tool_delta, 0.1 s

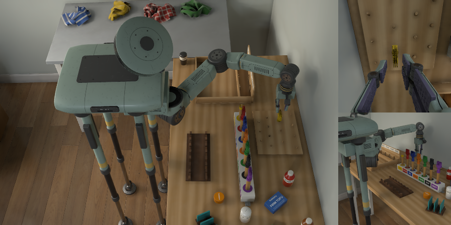R 462 1568 1291, 0 100 0, -100 0 9, 30. Base. Camera 1680, -5 77 63, 100 7 0

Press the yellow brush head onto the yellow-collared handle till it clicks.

R501500500500500500500 B500500500
